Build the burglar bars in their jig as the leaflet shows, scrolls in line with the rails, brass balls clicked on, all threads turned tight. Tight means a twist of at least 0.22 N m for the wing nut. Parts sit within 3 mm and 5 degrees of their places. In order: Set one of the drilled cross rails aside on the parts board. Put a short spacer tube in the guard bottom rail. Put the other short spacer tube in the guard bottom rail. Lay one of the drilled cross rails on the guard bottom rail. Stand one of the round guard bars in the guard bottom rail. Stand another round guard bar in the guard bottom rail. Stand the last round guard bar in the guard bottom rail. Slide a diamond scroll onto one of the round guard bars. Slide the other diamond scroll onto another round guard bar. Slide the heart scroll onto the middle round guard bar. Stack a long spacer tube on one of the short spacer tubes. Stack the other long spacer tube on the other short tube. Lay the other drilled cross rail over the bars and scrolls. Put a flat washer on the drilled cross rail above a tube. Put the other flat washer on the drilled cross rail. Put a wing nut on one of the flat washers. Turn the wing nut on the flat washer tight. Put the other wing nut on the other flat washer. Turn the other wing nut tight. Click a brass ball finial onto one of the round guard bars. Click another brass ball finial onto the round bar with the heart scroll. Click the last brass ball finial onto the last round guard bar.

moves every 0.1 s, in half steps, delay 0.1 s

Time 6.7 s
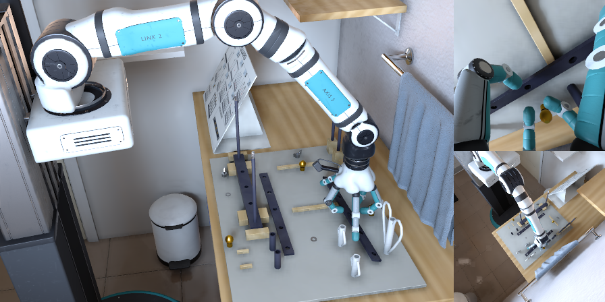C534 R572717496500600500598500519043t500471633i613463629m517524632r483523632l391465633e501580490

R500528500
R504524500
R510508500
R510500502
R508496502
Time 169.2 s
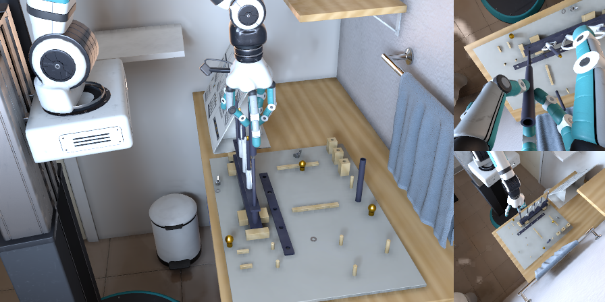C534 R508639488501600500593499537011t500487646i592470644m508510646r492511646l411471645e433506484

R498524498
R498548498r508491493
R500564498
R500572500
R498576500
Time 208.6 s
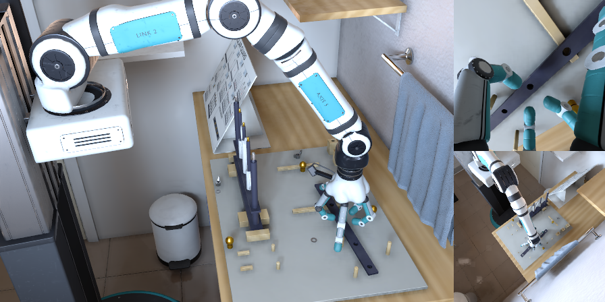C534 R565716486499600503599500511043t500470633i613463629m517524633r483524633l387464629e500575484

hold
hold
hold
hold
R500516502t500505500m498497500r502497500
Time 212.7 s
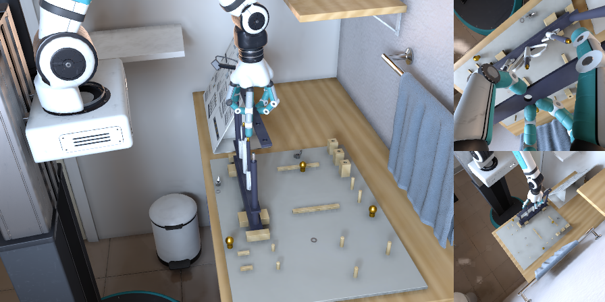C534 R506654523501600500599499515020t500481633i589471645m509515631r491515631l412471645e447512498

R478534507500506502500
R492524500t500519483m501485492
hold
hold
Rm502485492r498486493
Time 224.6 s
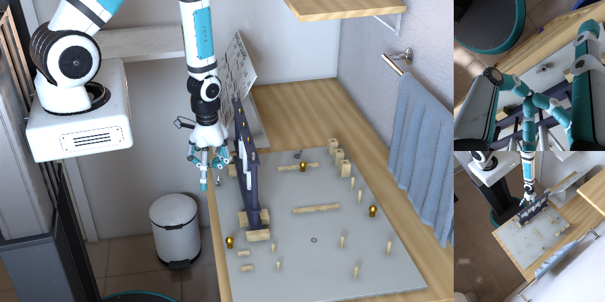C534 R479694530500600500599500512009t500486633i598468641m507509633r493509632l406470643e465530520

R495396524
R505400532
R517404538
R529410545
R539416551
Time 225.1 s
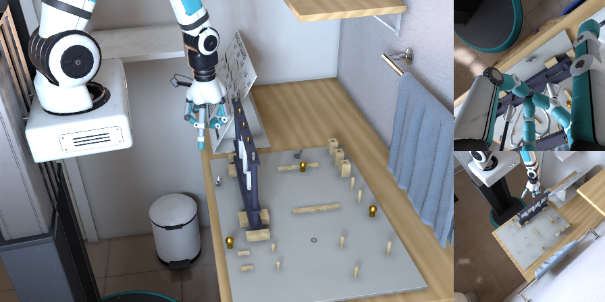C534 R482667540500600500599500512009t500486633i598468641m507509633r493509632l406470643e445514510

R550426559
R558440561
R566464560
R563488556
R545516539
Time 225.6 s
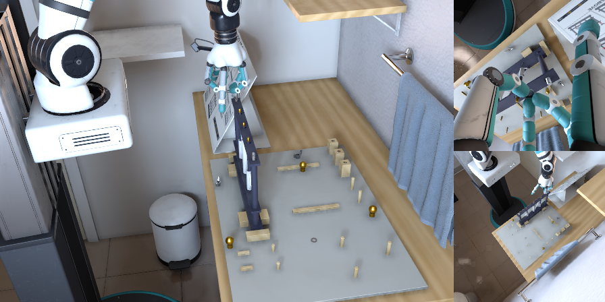C534 R498654557500600500599500512009t500486633i598468641m507509633r493509632l406470643e446515512

R522532517
R506524504
hold
R498498498t500502499m497495496
hold
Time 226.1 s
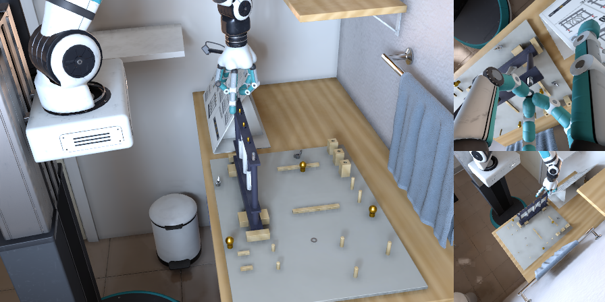C534 R501659560500600500599500512009t500486633i598468641m507509633r493509632l406470643e450519516

hold
hold
hold
R492500502500500498500
R488502506
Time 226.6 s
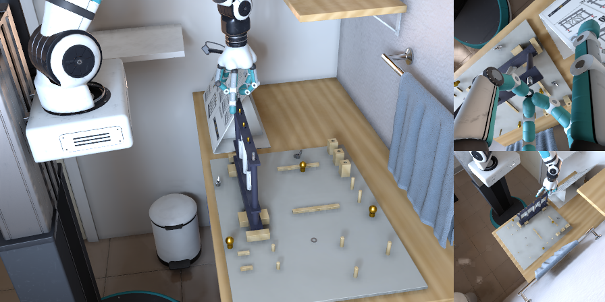C534 R500659560500600500599500512009t500485633i598468641m507509633r493508632l406470643e450519516

R490504504
R496506500
R498510498
R498510498
R498506498
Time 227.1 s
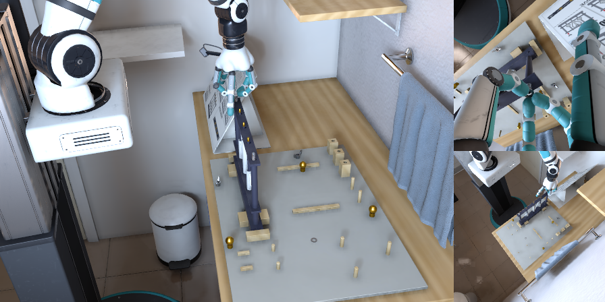C534 R499662561501600500599499512009t500485633i598468641m507509633r493508632l406470643e451520517

hold
hold
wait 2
R500506496
R498514496
R498514498
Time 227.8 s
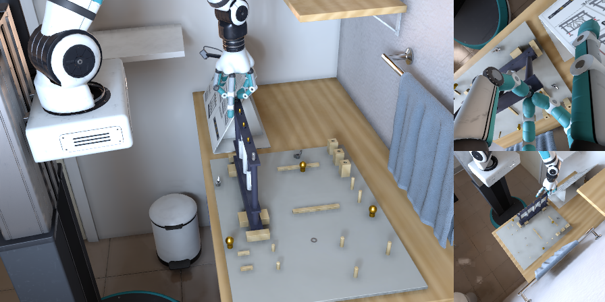C534 R499663561501600500599499512009t500485633i598468641m507509633r493508632l406470643e452521518

R498510498
hold
R498500498
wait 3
R500498496t500502499i503499498m498497497r501499499
R500500496t500501500i501500499m499499499
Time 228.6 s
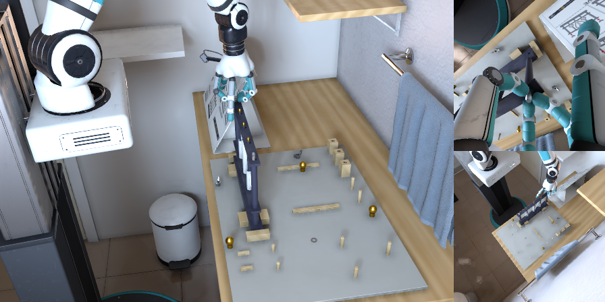C534 R499665561501600500599499512009t500485633i598468641m507509633r493508632l406470643e453521519

Rt500499500i501500500m500501500r500501500
R498494498m500501500r499501500
R502478494t500498500m501501500
R508462484t500498500i504498497m502503500r498503500l496498497
R525458461500498500500t500495499i509497493m504506500r496506500l488496492
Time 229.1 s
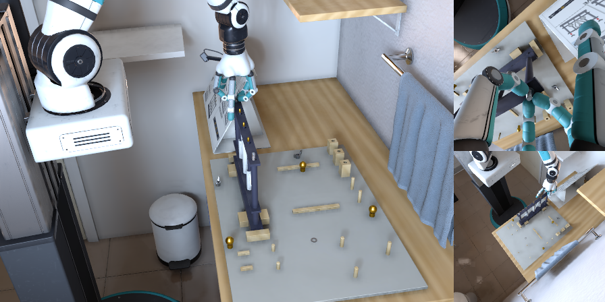C534 R500662560501600500599499512011t500484634i598468641m508510633r492509632l406470643e451519517

R542460439500494500500t500495499i509497493m504507500r496508501l487496491
R552466423500492500500i509497493l488496491
R556472415500490500500i508498493r498504501l491497492
R558474412500488500500i506498495l493497494
R558476412498488500500l495498496
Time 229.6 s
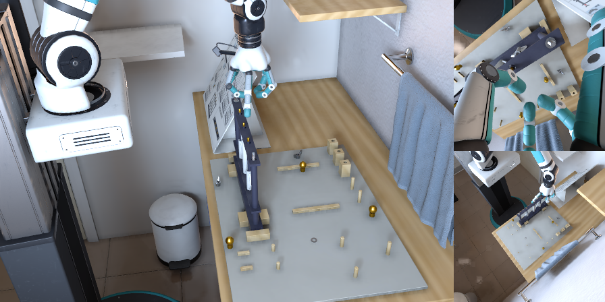C534 R513653542500600501598500519026t500479633i610464632m512516633r488517633l391465632e453516505

R554478409498488498500i504499496
R552482409500486498500i503499497
R552484407500484500500
R552486405498484500500
R550494405498484500500
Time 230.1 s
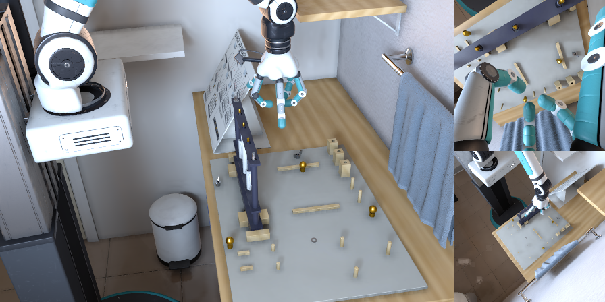C534 R529648517500600501595499533026t500478633i611464631m512517633r488517633l387463629e457516495

R546500405498482500500
R544512403500482498500
R538526405500480498500
R530548413498480500500
R524566425498482500500
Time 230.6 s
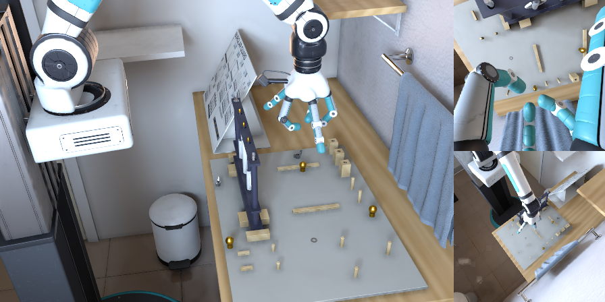C534 R541652491500600501587499549026t500478633i611464631m512517633r488517633l387463629e467522485

R516582440500486498500
R509592454500488498500
R503598468498492498500
R501602478498494498500
R500604484
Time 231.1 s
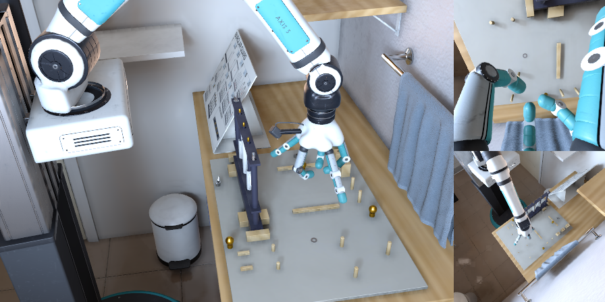C534 R545677477500600500581500559026t500478633i611464631m512517633r488517633l387463629e482537480

R500604486500498500500
R498604490
R498604496
R498598498
R498584498
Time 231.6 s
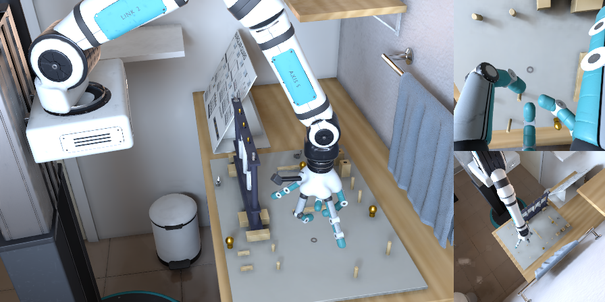C534 R545707475499600500580500560026t500478633i611464631m512517633r488517633l387463629e495558478

R498550498
hold
hold
R498496500
hold
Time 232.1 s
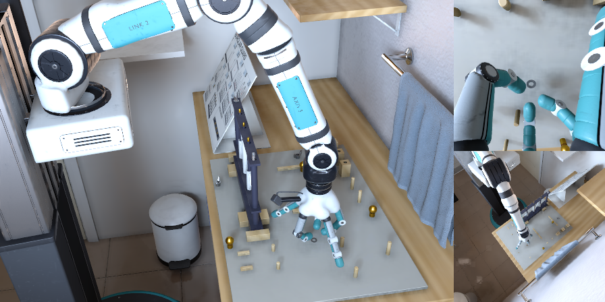C534 R545716474500600500580500560026t500478633i611464631m512517633r488517633l387463629e497563477

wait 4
R498498502
hold
hold
hold
R498514500
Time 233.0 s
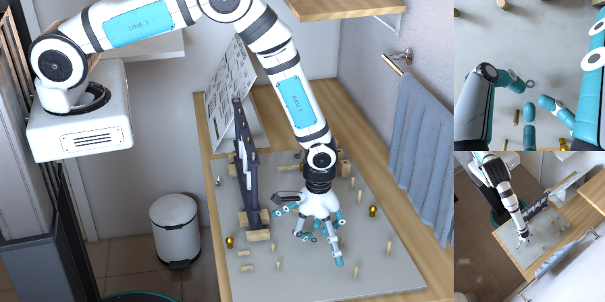C534 R545716475500600500580500560026t500478633i611464631m512517633r488517633l387463629e497563478

R496528502
R496530502
R496524500
R498512500
hold
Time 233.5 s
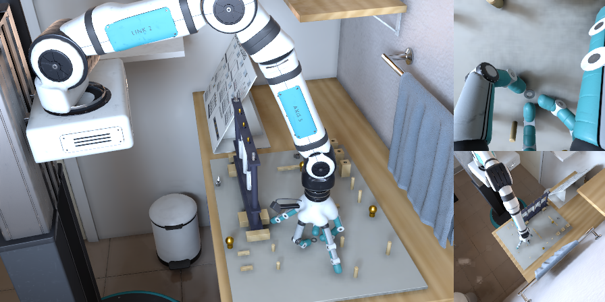C534 R544722475500600500580500560026t500479632i611464631m512516632r488517632l387463629e498569478

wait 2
Rt500500501
Rm500501501
hold
Rt500500501r499500501
hold
Rt500501500m499499500r500499500
Rt500505500m497496500r502496500
Rr503496500
Rt500504500m497496500
Rt500504500m497496500r503496500
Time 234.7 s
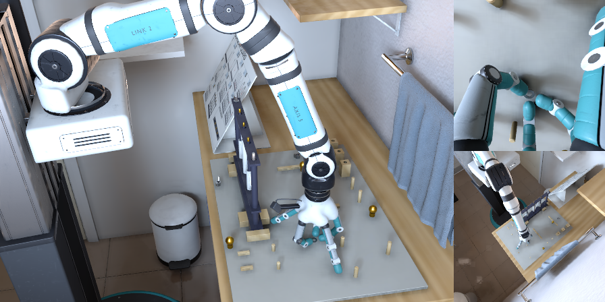C534 R544723475500600500580500560017t500484632i612464630m509513632r490513632l387463629e499569478

Rt500504500m497496500r503496500
Rt500504500m497496500
Rt500504501m497496501r503497501
Rt500501499i501500499m499499499r501499499
Rt500503497i499500501m498498497r502498497l503501502
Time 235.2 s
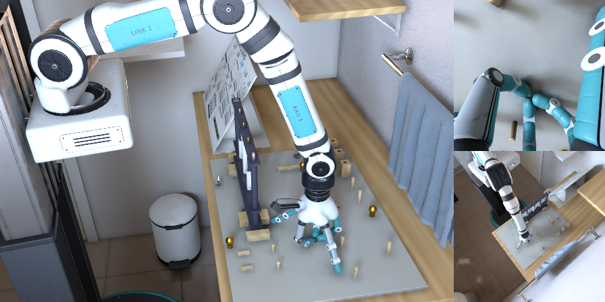C534 R544722475500600500580500560010t500487634i612464630m507510634r492511634l387463629e498568478

Ri495501504l506502505
Ri494502505l506502505
Ri494502505l506502505
Ri494502505l506502505
hold
hold
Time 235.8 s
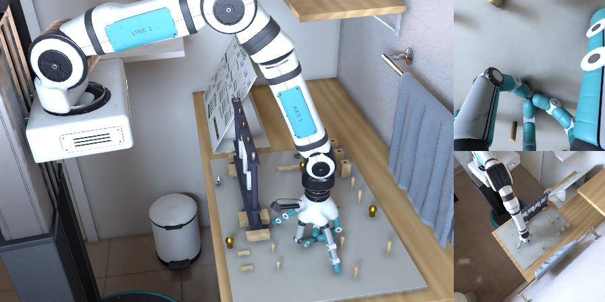C534 R544722475500600500580500560010t500487632i607465634m507510632r492511632l392465634e499569478

Rl506502505
hold
hold
R496470498
R496436498
R496408498
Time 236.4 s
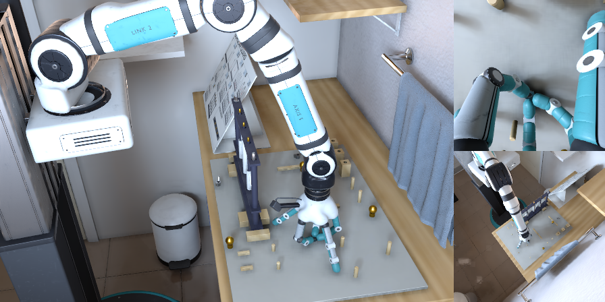C534 R544718475500600500580500560010t500487632i603466637m507510632r492511632l397467638e497563478

R496396498
R494390494500502500500
R492390492500506500500
R490390492500508500500
R486390490500510502500
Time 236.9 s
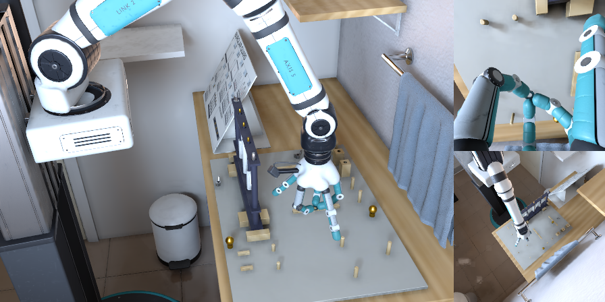C534 R543689474501600500582499558010t500487632i602467638m507510632r492511632l398467639e484539478

R480390489500514502500
R474394489500520500500
R464398489500526500500
R450406491500534502500
R430432506502540502500
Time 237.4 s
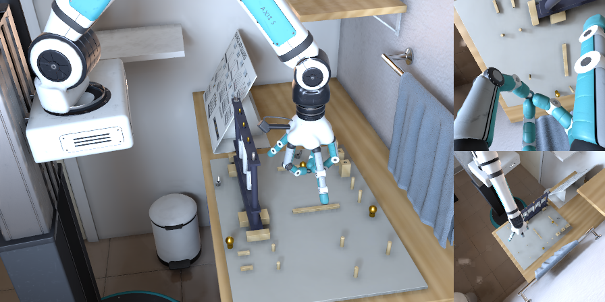C534 R536660471501600500591499541010t500487632i602467638m507510632r492511632l398467639e464520478

R415464522502542502500
R411496540500534502500
R419520554500524500500
R437528552
R457524539
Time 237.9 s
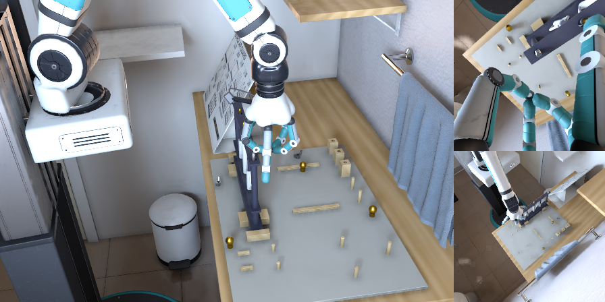C534 R514656481501600500599499511010t500487632i602467638m507510632r492511632l398467639e451512483

R479514521500498502500
R492504506
hold
hold
hold
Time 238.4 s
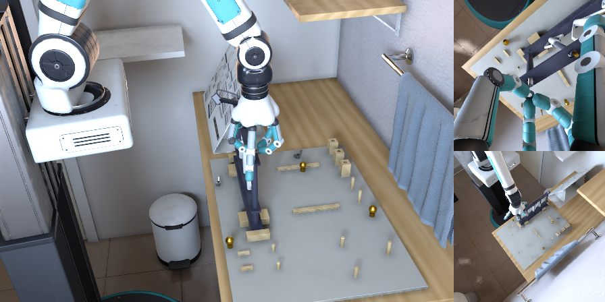C534 R510659485500600500599500512010t500487632i602467638m507510632r492511632l398467639e451512484

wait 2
R492500504
R486502508
R488506506
R494508502
R498512500
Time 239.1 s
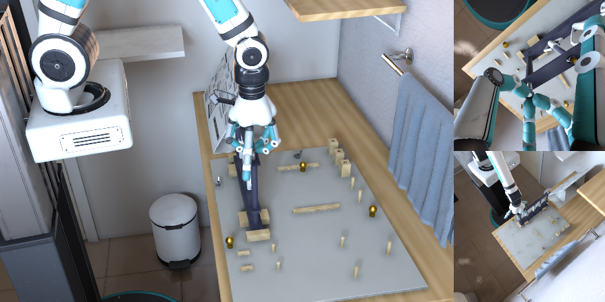C534 R508660487500600500599500512010t500487632i602467638m507510632r492511632l398467639e452513485

R500512500
R500506498
hold
hold
hold
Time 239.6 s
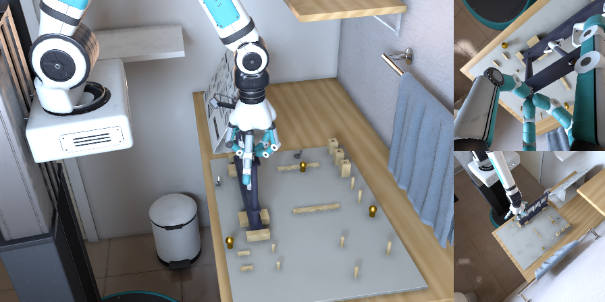C534 R508662487500600500599500512010t500487632i602467638m507510632r492511632l398467639e453513485

hold
R498508498
R498514498
R498514498
R498510498502500500500
hold
